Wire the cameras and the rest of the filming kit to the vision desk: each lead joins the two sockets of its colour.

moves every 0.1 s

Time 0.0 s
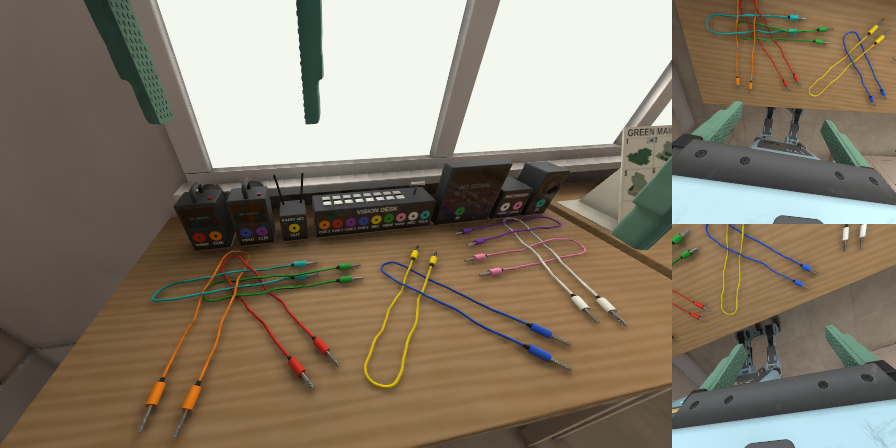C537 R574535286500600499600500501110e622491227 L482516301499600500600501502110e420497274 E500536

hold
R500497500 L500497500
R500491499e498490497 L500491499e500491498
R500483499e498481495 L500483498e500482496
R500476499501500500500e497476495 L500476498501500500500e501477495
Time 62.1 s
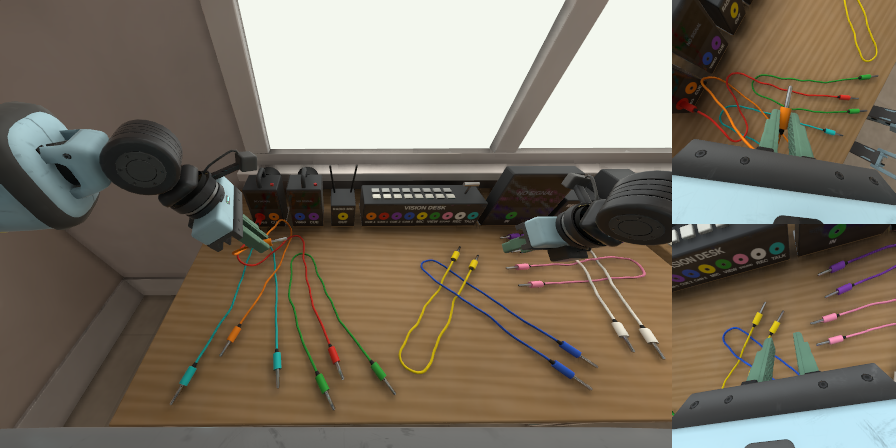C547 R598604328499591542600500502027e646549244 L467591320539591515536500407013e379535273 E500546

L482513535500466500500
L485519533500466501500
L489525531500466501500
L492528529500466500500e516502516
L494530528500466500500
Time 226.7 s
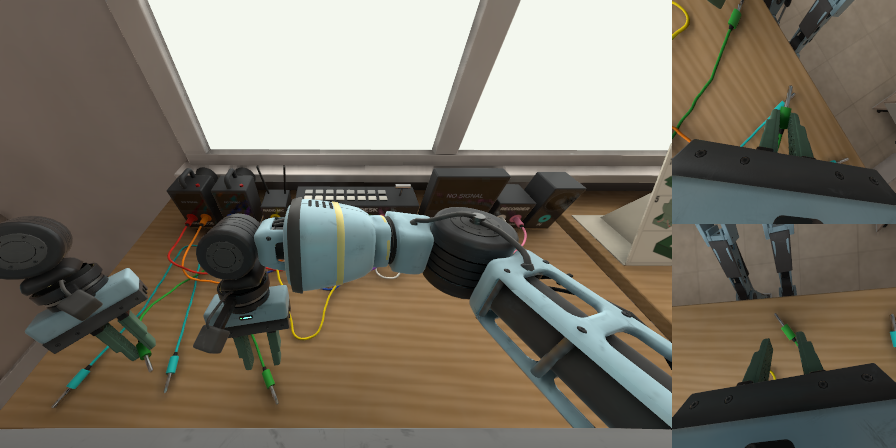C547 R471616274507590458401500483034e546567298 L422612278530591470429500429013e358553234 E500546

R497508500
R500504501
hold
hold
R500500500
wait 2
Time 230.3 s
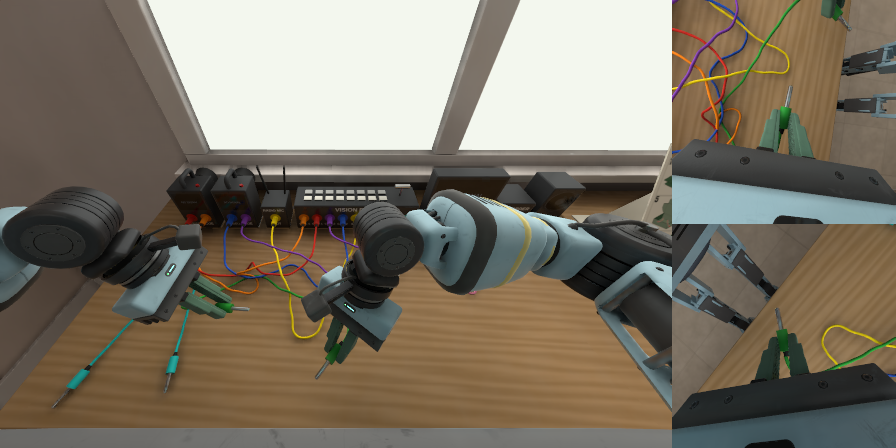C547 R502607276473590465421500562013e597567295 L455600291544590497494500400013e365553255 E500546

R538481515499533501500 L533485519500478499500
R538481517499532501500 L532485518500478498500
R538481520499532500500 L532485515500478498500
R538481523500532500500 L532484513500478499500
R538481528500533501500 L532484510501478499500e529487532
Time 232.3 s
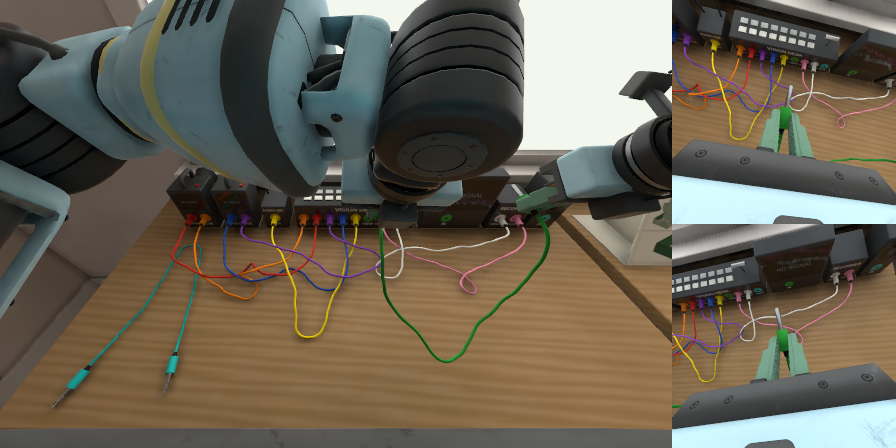C547 R577564318498586551600500504013e641544255 L519563314500586552600501498013e443523297 E500546

R510493498 L508493507
R505496493 L504496504
R501498494
hold
hold
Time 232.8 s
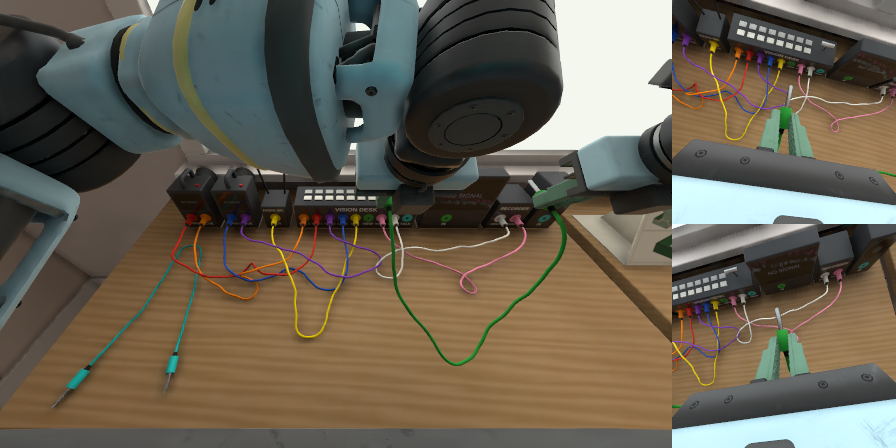C547 R580561316500586551600500501013e642543253 L521561316500586552600500501013e445522296 E500546

hold
hold
hold
hold
hold
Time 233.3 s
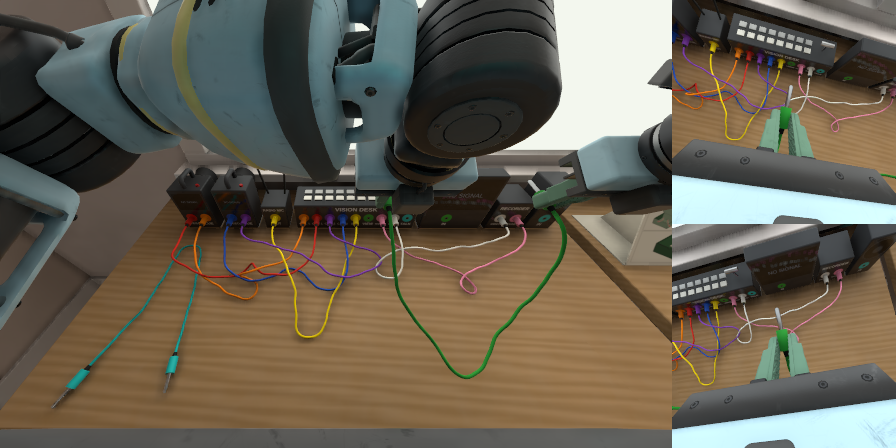C547 R580561316500586551600500501013e642543253 L521561316500586552600500500013e445522296 E500546

hold
hold
hold
hold
hold
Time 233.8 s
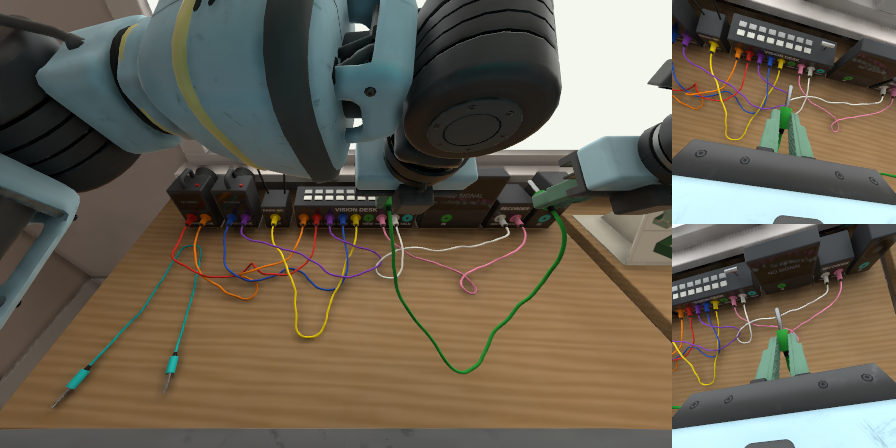C547 R580561316499586551600500501013e642543253 L521562316500586552600500500013e445522296 E500546

hold
R500508504 L501508504
R500518510499501500500 L502518510499500501500
R501535521498501500500 L503535521498500501500e501519506
R501548529498500500500e499506504 L504548529497500500500e501526507
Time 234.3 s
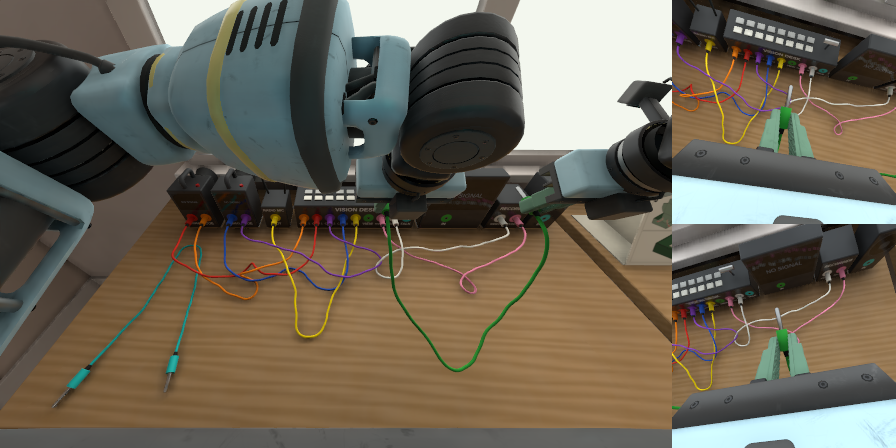C547 R580567319500587550600500501013e642546254 L522567319499586551600501500013e446527298 E500546

R501555533497500500500e495517512 L505556532497500499500e502531507
R500556533497500500500e492523517 L505557532497500499500e504533506
R500556533497500500500e490522518 L505555532497500500500e507533504
R500554534498500500500e489518518 L505554533498500500500e509532502
R500556534498500500500 L504556534498500500500e510533500
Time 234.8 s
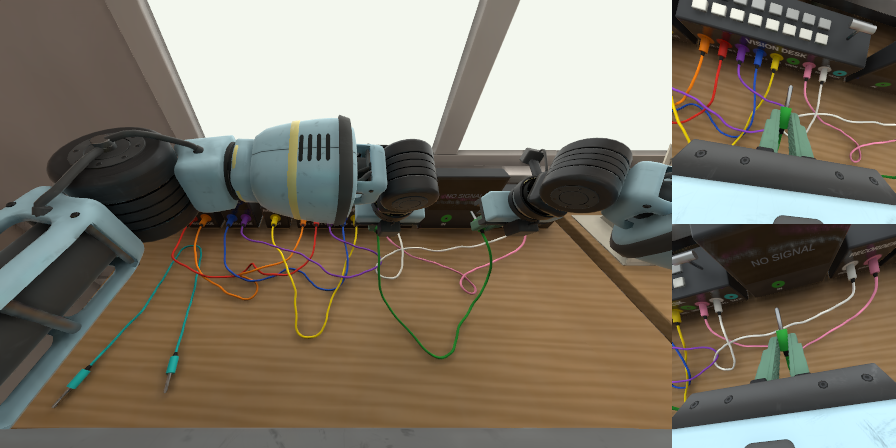C547 R579596337500590545600500501013e637555262 L524597336499589545600501501013e449544301 E500546

R500553535498500500500 L504552535498500500500e513532498
R500541531 L503541530e513525497
R500529524 L501530523499501499500e510518498
R500516515 L501516515
R500508508 L501507508500500500500
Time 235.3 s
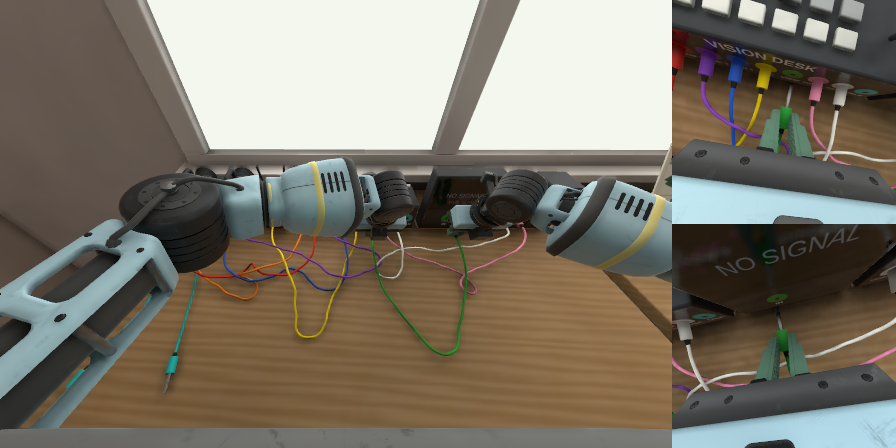C547 R579619352500591542600500501013e630563271 L525619352500590543600501500013e455556299 E500546

R500503503500500500500 L500503503
hold
hold
hold
hold
R502500503498500500500
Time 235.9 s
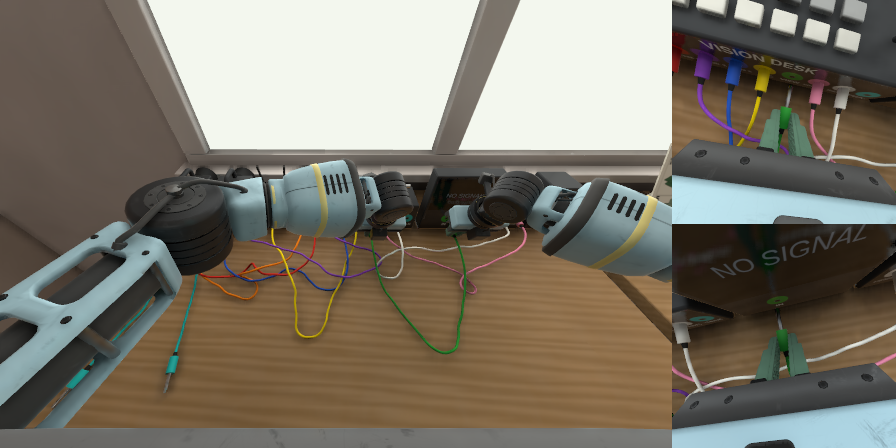C547 R579620353500591542600500501013e630563271 L525620353499590543600501500013e456557299 E500546

R502500505497500500500
R502500507
R501501507499500500500
R500500507
R500500506
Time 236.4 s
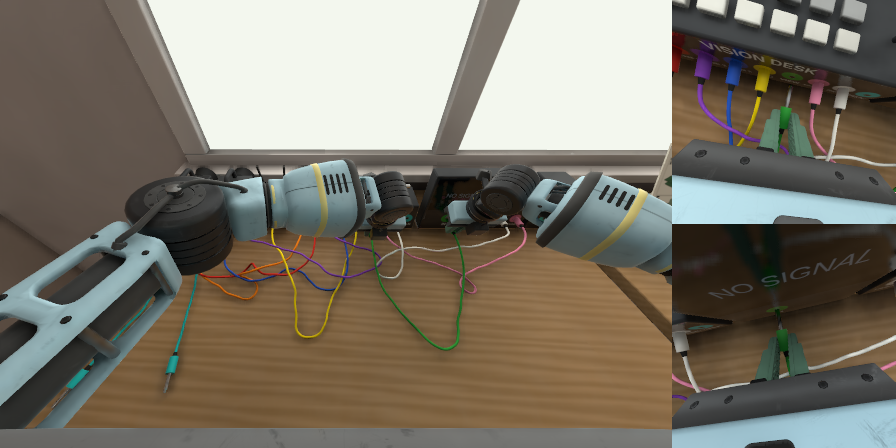C547 R580620356499592539600500501013e627563274 L525620353499590543600501500013e456557299 E500546

R500500504
hold
hold
hold
R500500505
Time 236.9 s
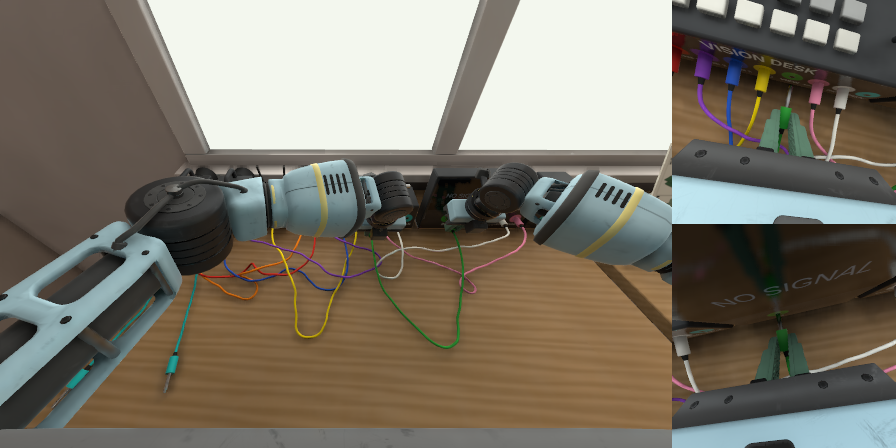C547 R580620358500592539600500501013e627563274 L525620353499590543600501500013e456557299 E500546

R500499511
R500499516
R500499518
R501499518
R501499517
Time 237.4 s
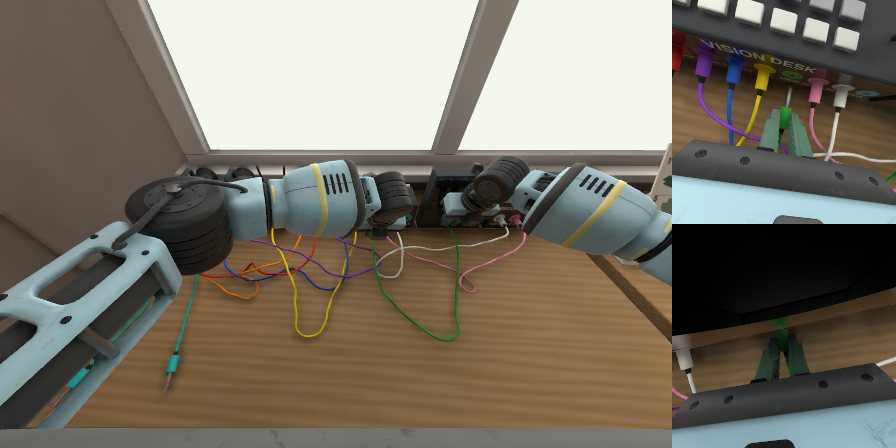C547 R580621364499593537600500501013e623564279 L525620353499590543600501500013e456557300 E500546

R501499513
hold
R501499507
R501499503
hold
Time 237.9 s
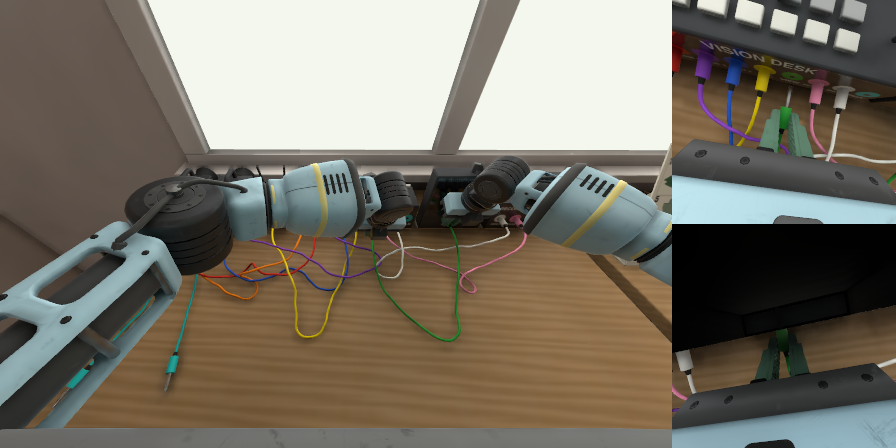C547 R580621363499593538600500501013e623564278 L525620353499590543600501500013e456557299 E500546

R500498503
hold
hold
R500498502
R500498500502500500513
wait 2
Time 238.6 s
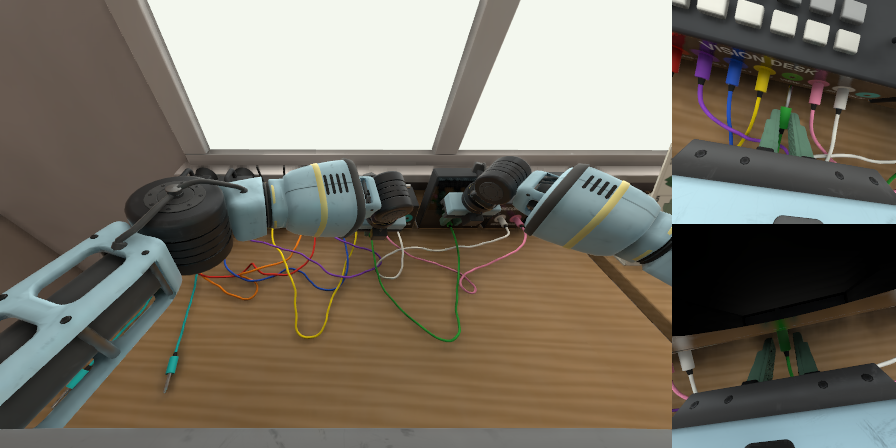C547 R580620363499592539600500501026e624564278 L525620353499590543600501500013e456557299 E500546

R500501499
R500500499 L500500501
R500493497499500500500 L500500503
R500484493 L499500506499500499500
R500474480500500500500 L499500509
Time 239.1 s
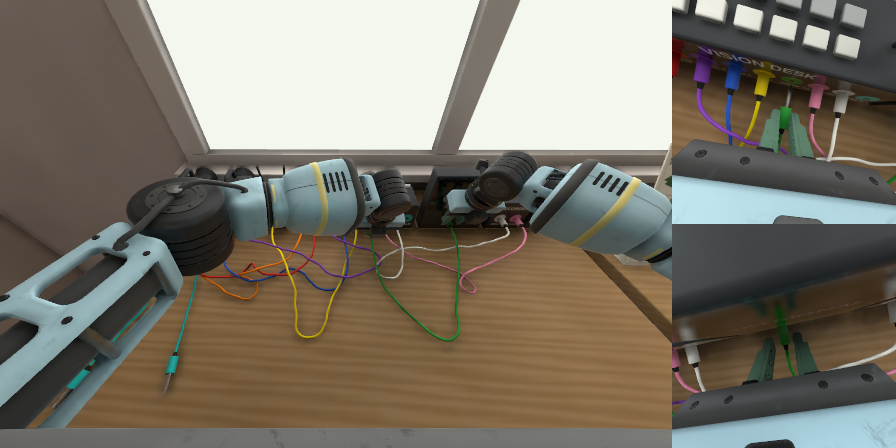C547 R580616360500592539600500501026e625563277 L525620355500591542600500500013e456557299 E500546

R500467466502500500500e522485478 L499500511
R501471454e526484471 L501499513
R501481448502500500500e525488468 L500499516
R500489454 L500500517
R499493466 L500499518
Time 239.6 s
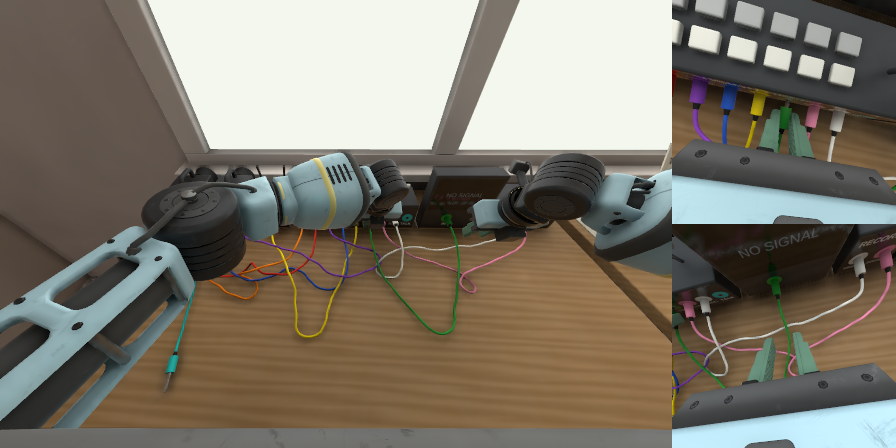C547 R580604339500591542600500501026e637556263 L525620361499591541600500500013e460558299 E500546

R499496481 L500500518
R500499491 L499500520
hold
hold
L499499508
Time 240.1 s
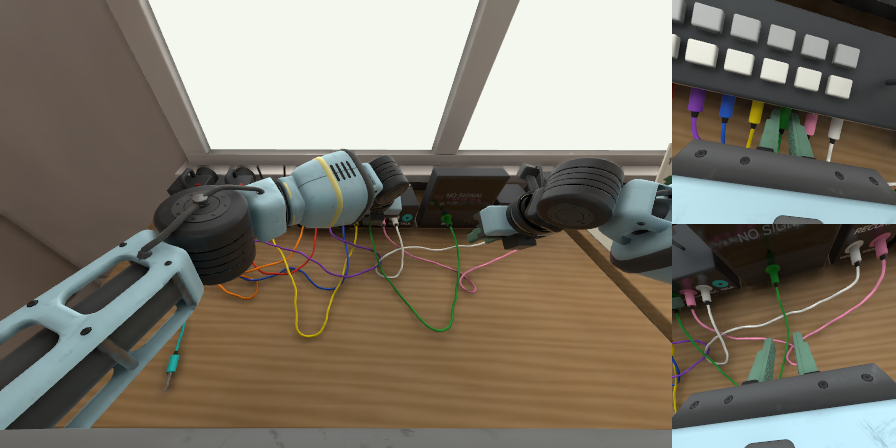C547 R580602333500591542600500501026e639556260 L525620364499592540600501501013e464559298 E500546

L499499504
hold
hold
L499499504
hold
hold
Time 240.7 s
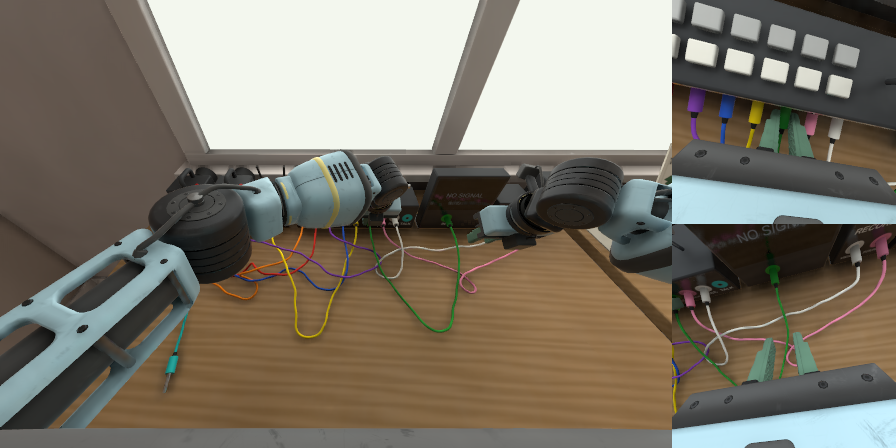C547 R580602333500591542600500501026e639555259 L525620363500591541600500500013e462558298 E500546

hold
L500499502
L500499500502500500513
L500499499
hold
hold
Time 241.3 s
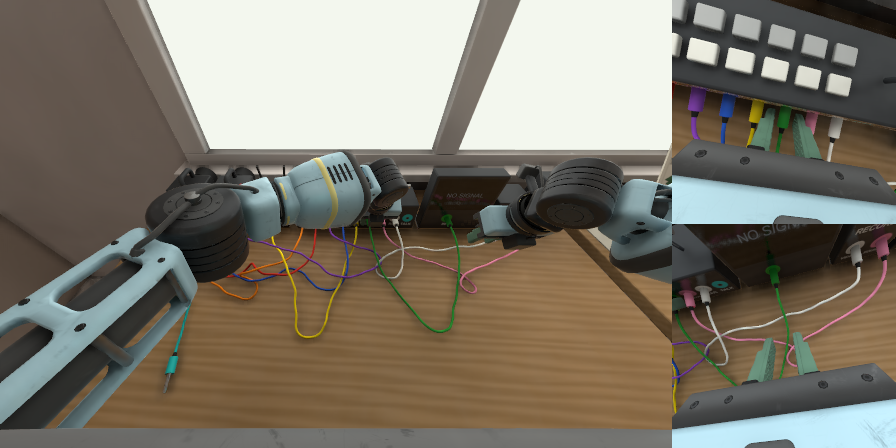C547 R580603333500591542600500501026e639555259 L525620363500591542600500500026e461558298 E500546

L500499500
L500494498499500500500
L498487495498501500500
L492477488499505500500e477483506
L483471481500512500508e459478509
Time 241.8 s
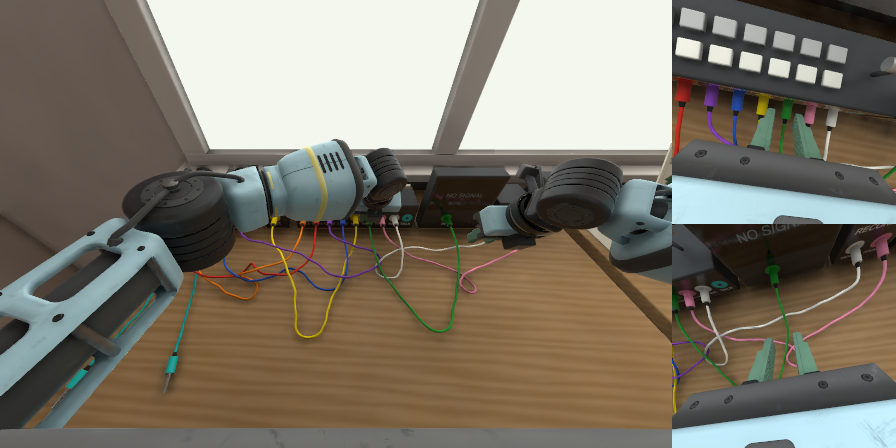C547 R580603333499591542600500501026e639556259 L523613359502591541600500495027e457555299 E500546

L473475476500522500500e441482508
R499501499500499500500 L466484473500530500500e431490503
R496500498500495500500 L461490473500534500500e429495497
R490498496500488500500 L461492472500535500500e433497491
R481497491500478500500 L461495472499536501500e439500487
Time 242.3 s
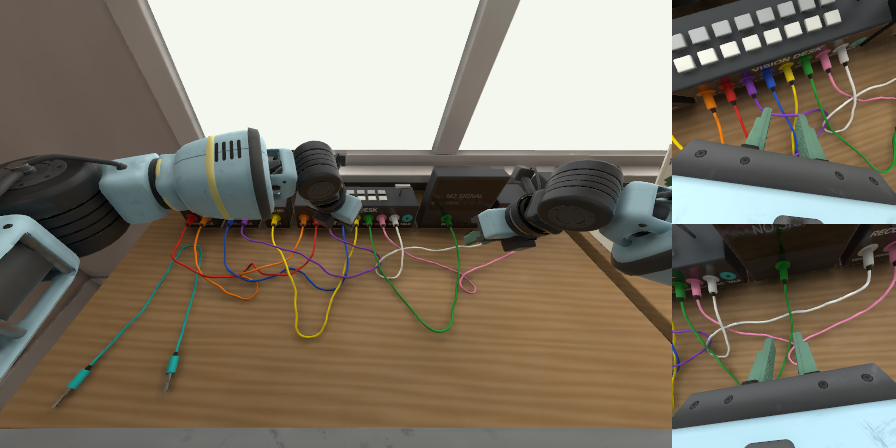C547 R577603332494591541599500514026e639556259 L504606345524591534581501442034e423549299 E500546

R474496487500470500500 L460495472499536500500e443501483
R471495486500466500500 L460496473500535500500e447502480
R469494486500465500500 L460496473500535500500e453502478
R469496485500466500500 L460497473500536500500
R470496486500466500500 L460497473499536500500
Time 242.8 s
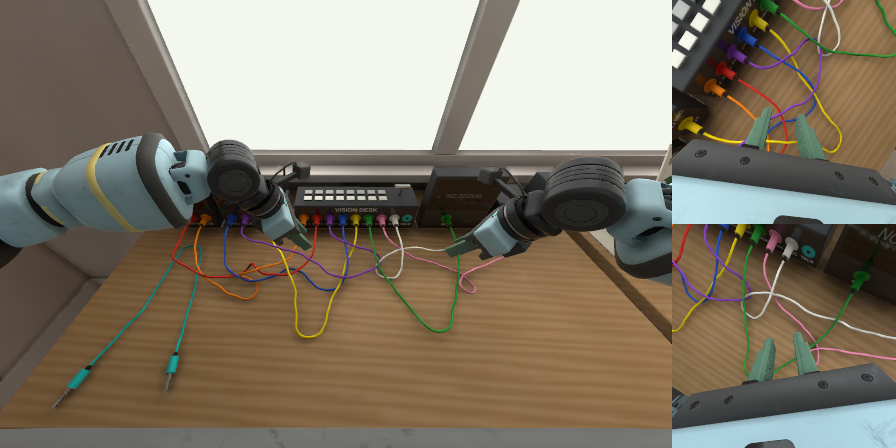C547 R561600324471591530572500569026e639555259 L483603330539591513529501404034e395550288 E500546

R469497485500465500500 L460500472499535500500
R469496486500465500500 L461500473500535500500
R469497485500465500500 L460502473500535500500
R470498485500465500500 L460503473499535500500e478501480
R470499485500466500500e483501523 L460504473499535500500
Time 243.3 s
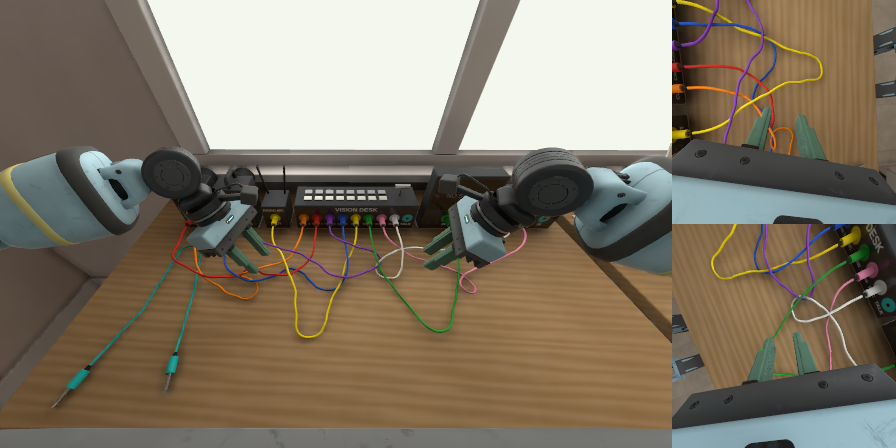C547 R545598315458591506515501599026e633557268 L461604315539591486466500406034e380553276 E500546

R470499485500466500500e480500525 L460504473500536500500
R470499486500466500500e476502527 L460505473500535500500
R470501485500465500500e472504528 L460507473500535501500
R469502485500465500500e470504528 L460506474500535501500
R470502485500466500500e467503527 L460505474500535500500
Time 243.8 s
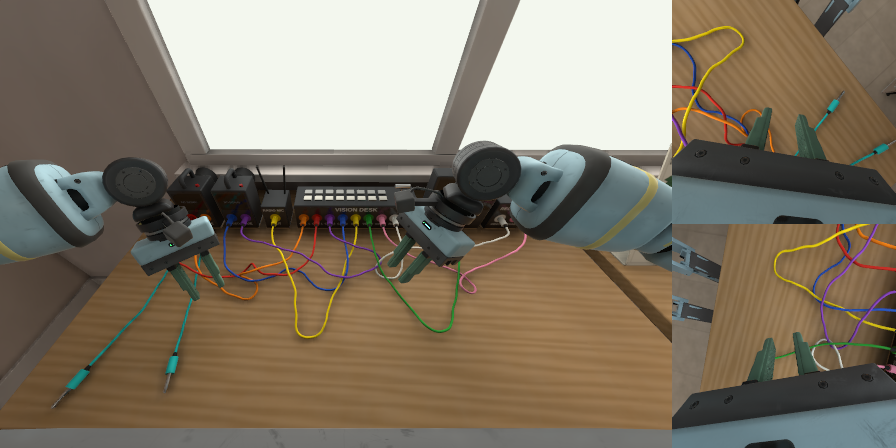C547 R530598308462591482458501591026e620558282 L442606302524591467419500441034e373553267 E500546

R470503485500466500500 L460506473499534500500
R470503486500466500500 L462506475500531501500
R470505486500466500500 L469506479500522501500
R470504486500466500500 L477503485500512500500
R470504485500467500500e455499519 L486502491
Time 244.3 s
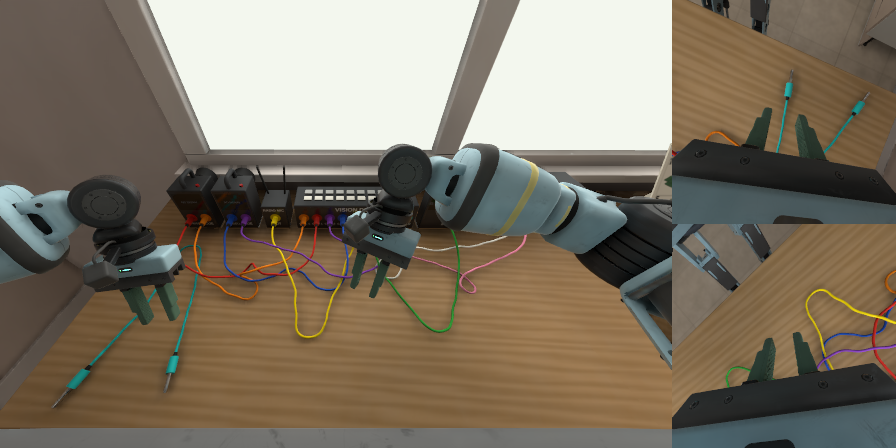C547 R514600300480591462412501548026e598561295 L424609290507591459401500484034e367554257 E500546

R471503486500470500500 L492501495
R477503489501479500500
R483502492501489500500
R490501495500496500500
R495501498
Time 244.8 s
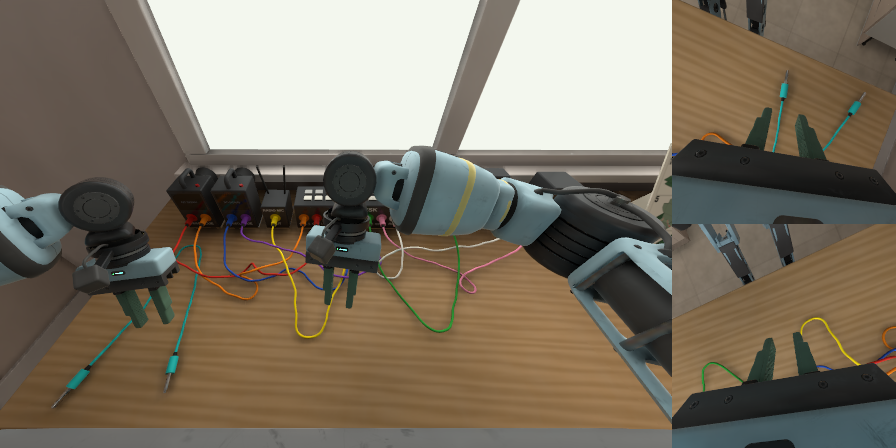C547 R503602294494591458401501516026e582560300 L422609288506591459401500484034e366554255 E500546

R498501499
hold
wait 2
B499501500
B498506500
B496512500
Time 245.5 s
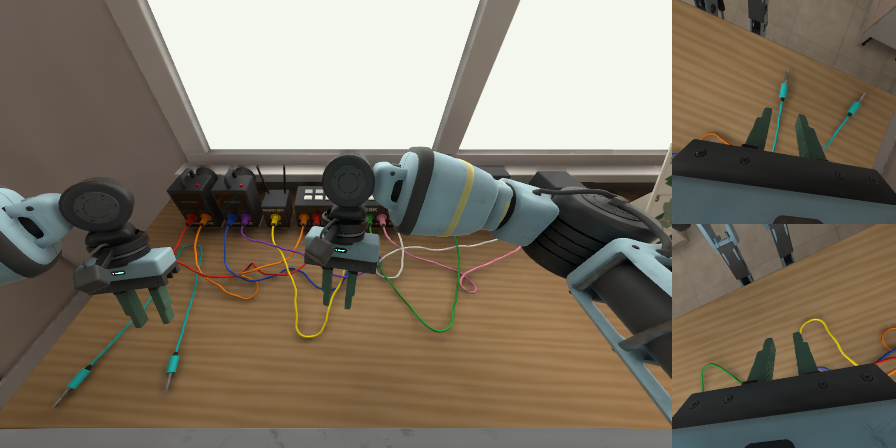C547 R502602294493591458401500516026e581560300 L422609288506591459401499484034e365554255 E500546

B493519500
B491524500
B489529500
B488532500
B487534500
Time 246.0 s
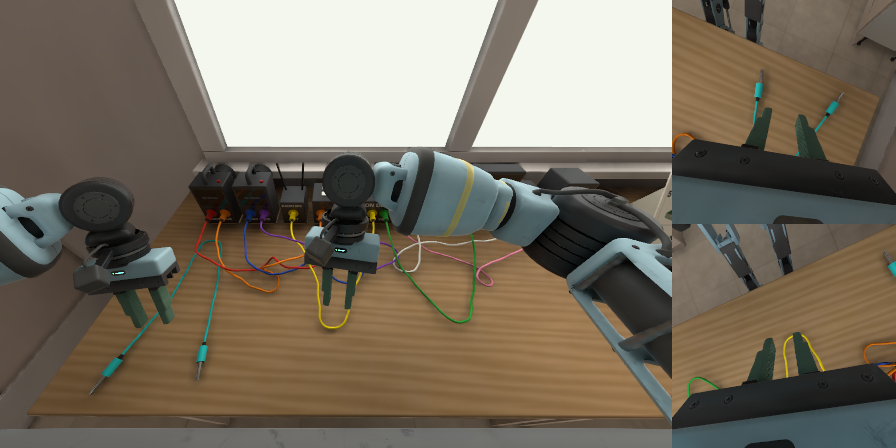C547 R502602294494591458401501516026e581560300 L422609288506591459401500484034e365554255 E500546

B487535500
B488535500
B488533499
B489529499
B491524500
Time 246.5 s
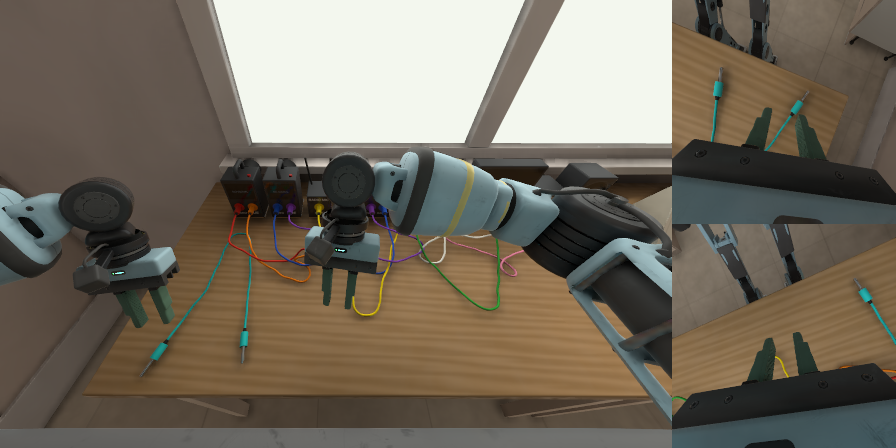C547 R503602294494591458401501516026e582560300 L422609289507591459401500484034e366554255 E500546

B493519500
B495514500
B497508500
hold
hold
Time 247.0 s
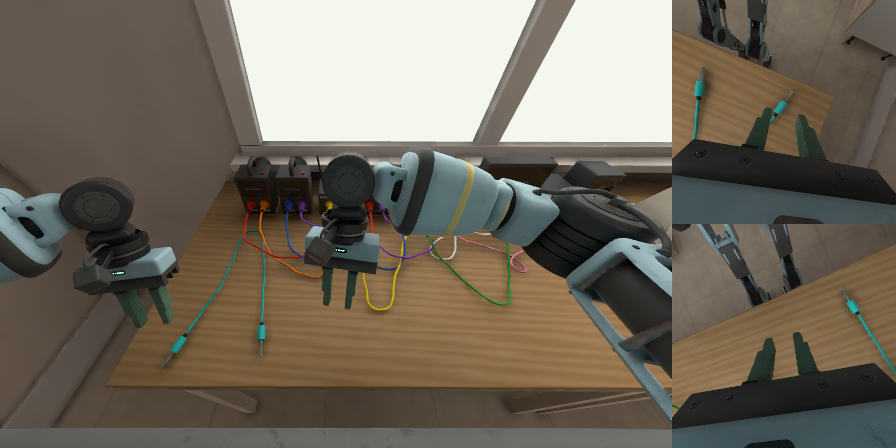C547 R503602294494591458401501516026e582560300 L422609289507591459401500484034e366554255 E500546

hold
hold
hold
L500505499
L501511498
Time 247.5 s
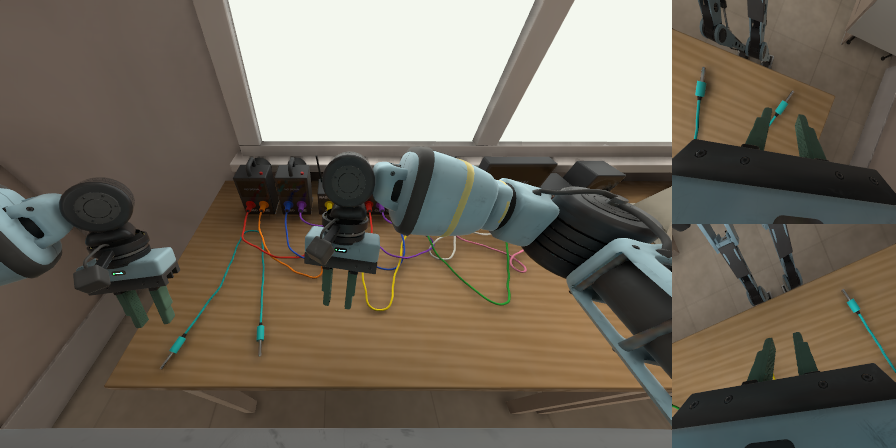C547 R503602294494591458401501516026e581560300 L422610288506591459401500484034e366554255 E500546

L502521496
L502529495500499500500
L502533495
L502533496500499500500
L502527497
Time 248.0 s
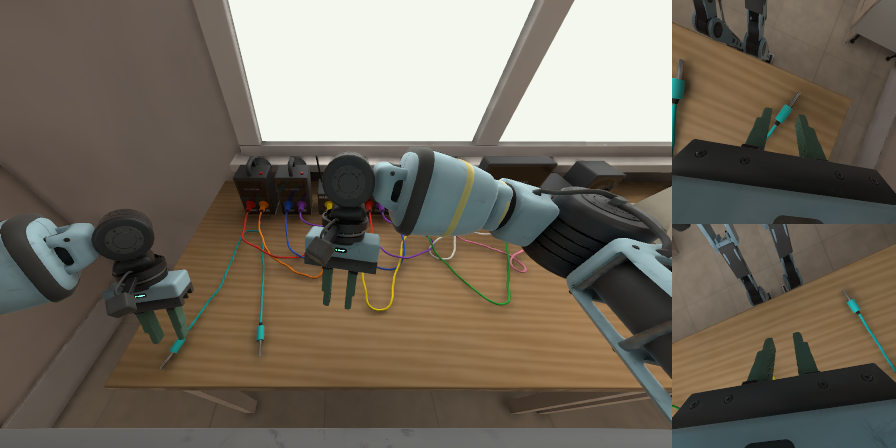C547 R503602294494591458401501516026e581560300 L423624286507591458401500483034e366559255 E500546

L501519499
L500512500
L500506500
L500503500
L500502500
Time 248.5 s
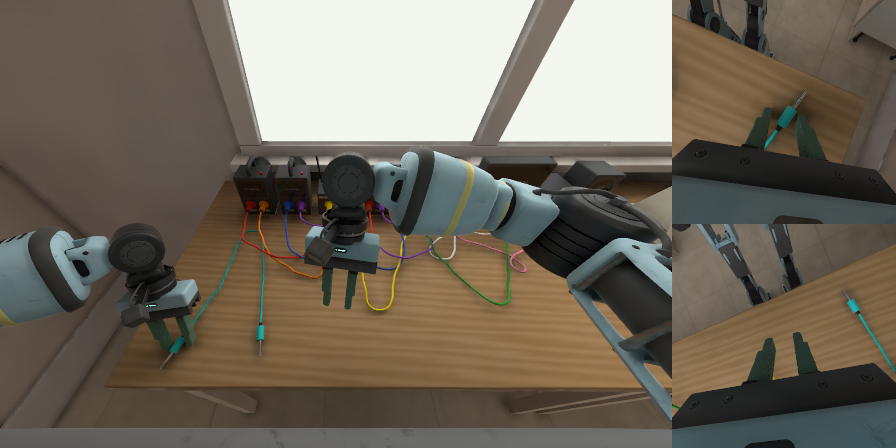C547 R502602294494591458401501516026e581560300 L424631286507591458401500483034e367562256 E500546

hold
hold
L500500500500500500466
hold
hold
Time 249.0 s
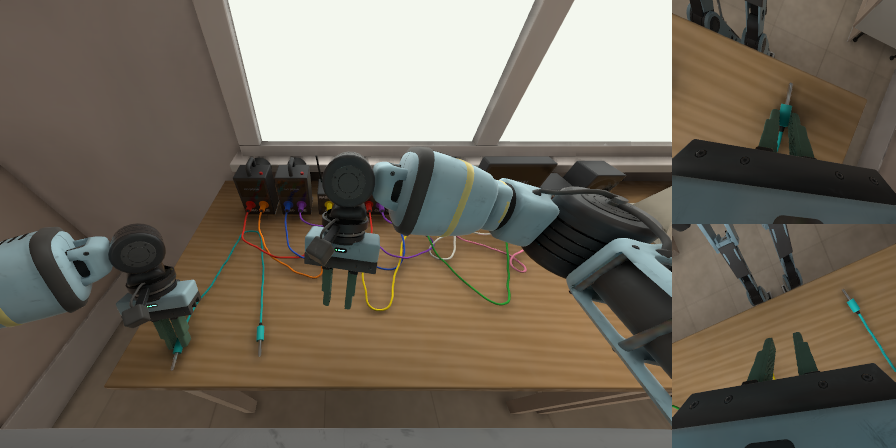C547 R502602294494591458401501516026e581560300 L424631286507591458401500483014e367562256 E500546

hold
hold
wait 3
R493502500500500500508 L500495500
R484504500 L499488500500499500500
R468507500500501500500 L495479504500494500500
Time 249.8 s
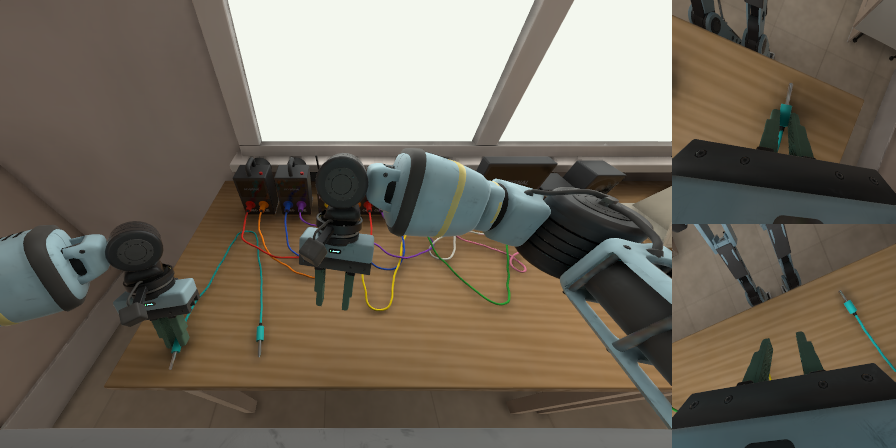C547 R499603294494591458401501516034e578561301 L423628286507591459402500482013e366561255 E500546

R455510500500502500500 L490471508500488500500e494486491
R449512500500502500500 L487468513500480500500e492484487
R450513500 L485470514499474500500
R450515500501502500500 L487476512499479500500
R453517500e454503493 L490482509500488500500
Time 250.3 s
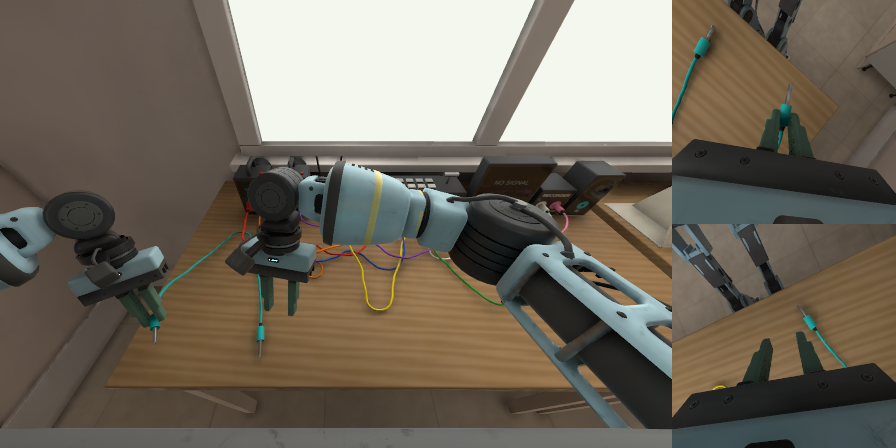C547 R476608294493590458402501519034e553564300 L418615291520591462412499452013e363555248 E500546

R465518500e466505492 L494489506
R479518501500501501500e479506494 L497495503
R491514501 L500498501500500500500
R498509501
hold
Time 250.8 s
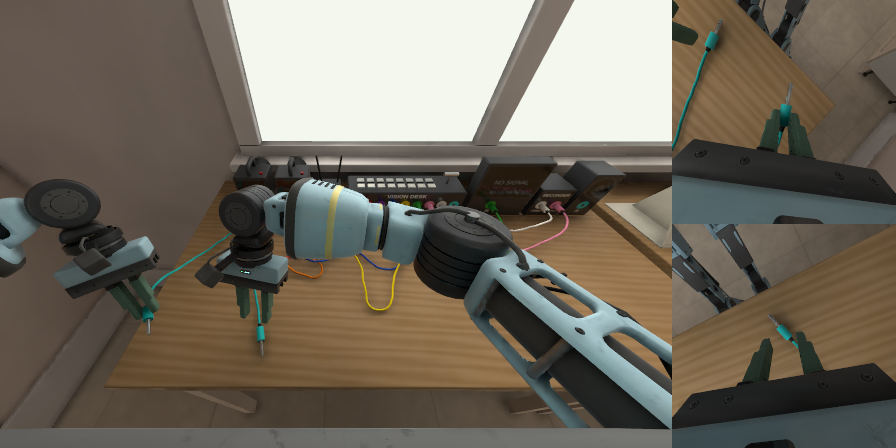C547 R463616293492590458402501520034e543566297 L415610293522591464415499447013e362554248 E500546

R500501500
hold
hold
hold
R499508496500495500500
R498518493500491500500
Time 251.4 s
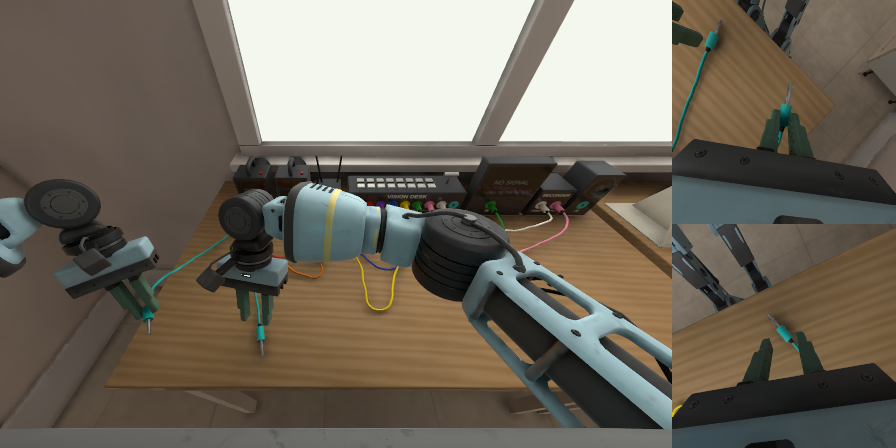C547 R463619292494590458401500516034e542567297 L415610293522591464415499447013e362554248 E500546

R497527493500491500500
R498529495500493500500
R499522497
R500513499
R501506500
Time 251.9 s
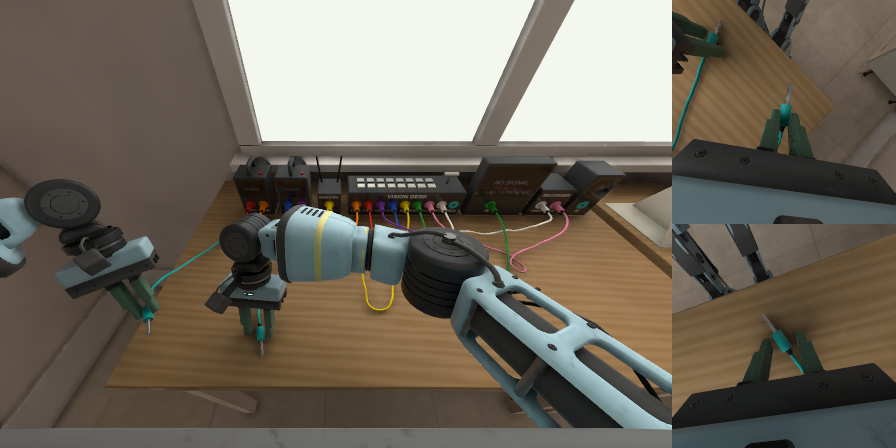C547 R462630290497590457400500508034e538573294 L415610293522591464415499447013e362554248 E500546

R500503500
hold
R500501500500500500466
hold
hold
hold
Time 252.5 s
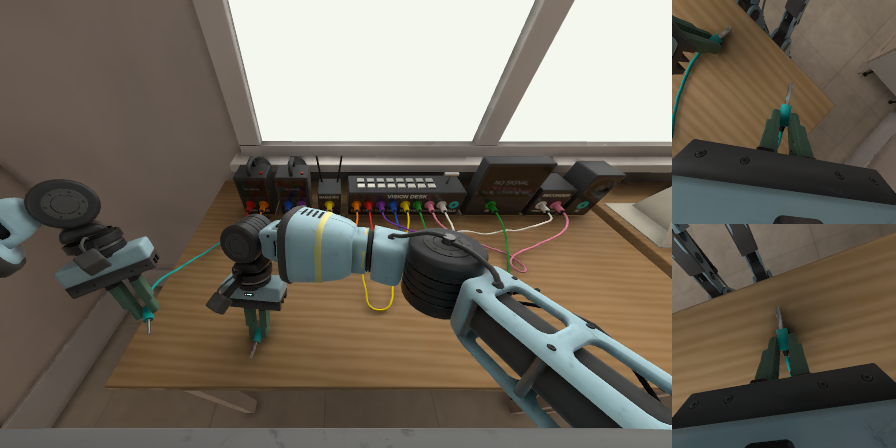C547 R462631290497590457400500508014e538573294 L416610293522591464415499447013e362554248 E500546

hold
hold
R501493500 L502495500500496500500
R501483500 L505488500500491500500
R504466498500505500500e512482509 L509477499500484499500
R508454496500511500500e522477512 L513468497499478499500
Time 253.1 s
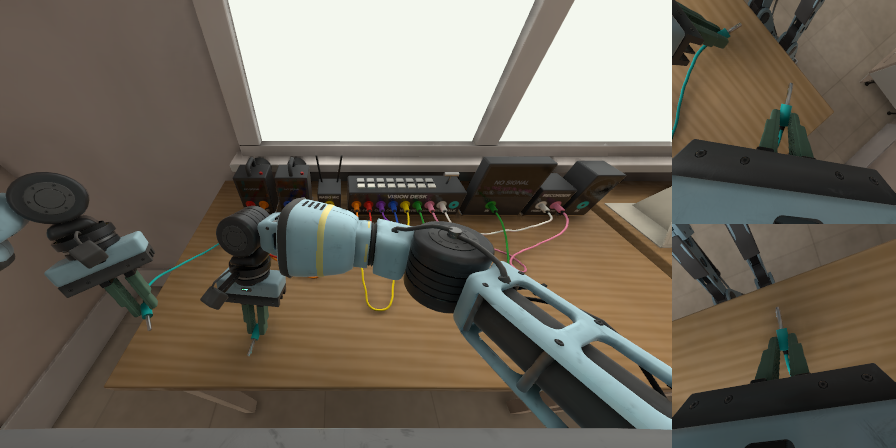C547 R463623290496590458401500511013e541569296 L418605293527591467423500436013e362552246 E500546

R514448496500520500500e535479513 L517464497499475499500
R520450496499528500500e545483512 L520466498499474499500
R529456498498532501500e555485510 L523469500499474499500
R537461500498533501500e561485506 L526471502499475499500
R542467503498533501500e564487500 L529474503500475499500
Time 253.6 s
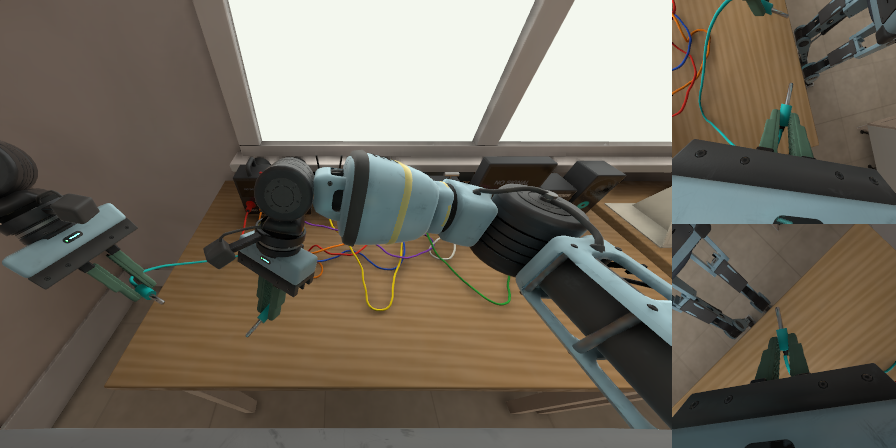C547 R476598289475590465418500557013e566559302 L429587293540590483461500408013e360548242 E500546

R545471505498533501500e563487494 L532477504500474498500
R547473506499533500500 L534480506500474498500
R548476506499532500500 L534483507499475499500
R548478507499532501500 L535484508500474499500
R549478509499533501500 L536485509500474499500
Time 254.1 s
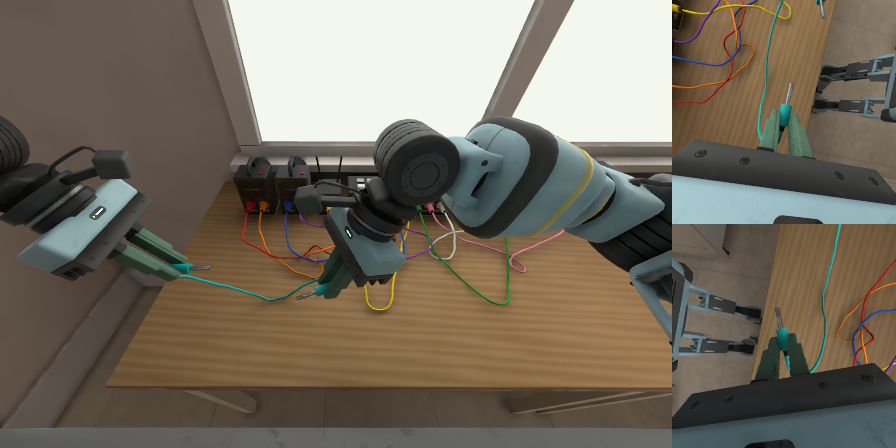C547 R498586292459589482460500592013e600553295 L445578296545589501503500400013e362545248 E500546

R549479510499533501500 L536486509500474498500e512487525
R550481511500532501500e551485466 L536487509500474498500
R551484512500532501500 L536488510500474499500
R551485513500533501500 L536489510500474499500
R552487514500532501500 L536490509501474499500
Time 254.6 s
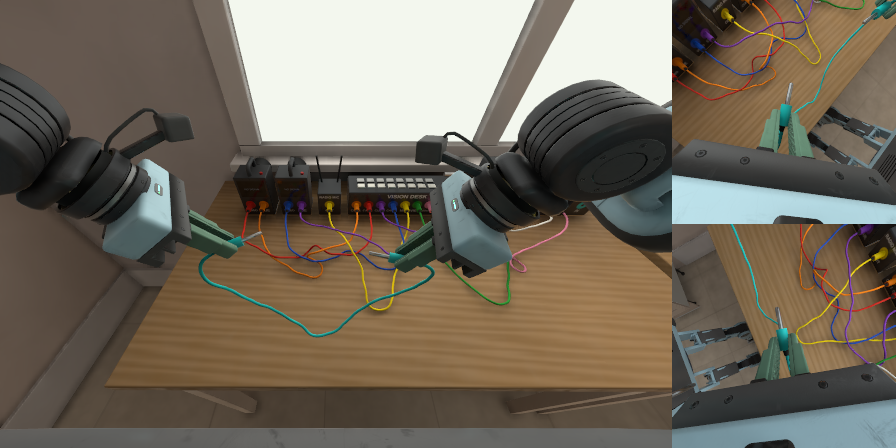C547 R528574299454588513526500596013e626546277 L466570302540588525553500415013e372537265 E500546

R552488516500532501500 L536490508501474499500
R552489517500533501500 L537491507501474499500
R552490518500533500500 L537492507501474499500e548472533
R552489516501532500500 L537492508501474498500e551471528
R552489513501532500500 L537492509501474499500
